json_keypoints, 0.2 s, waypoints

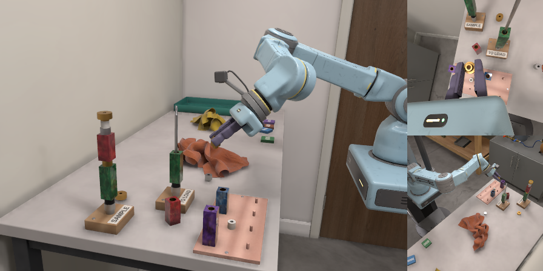R 545 391 195, 72 26 -64, 33 -94 -1, 19. Base. Camera 420 1055 399, 21 -93 -29, -97 -23 3
{"arm": {"points": [458.3, 359.3, 271.9, 538.6, 409.2, 195.4, 551.5, 372.5, 195.0]}, "base": [0.0, 0.0, 0.000]}

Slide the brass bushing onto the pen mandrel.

{"arm": {"points": [483.9, 345.6, 307.4, 570.6, 378.6, 230.7, 575.6, 359.2, 230.5]}, "base": [-0.2, 0.0, 0.000]}
